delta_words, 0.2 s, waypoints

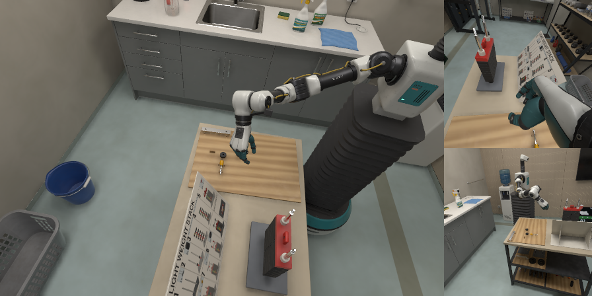R 168 753 525, 44 89 -10, -49 14 -86, 23, tips 15 20 124, 15 73 125, 6 44 75, -10 40 66, -22 39 59. Base. Camera 1048, 6 80 60, 100 -7 0

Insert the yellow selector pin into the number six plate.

R left 19 down 32 away 10 tipaway 3 cw 9 tipleft 2 open 1t500500500i500500500m500500500r500500500l500500500 B500500500
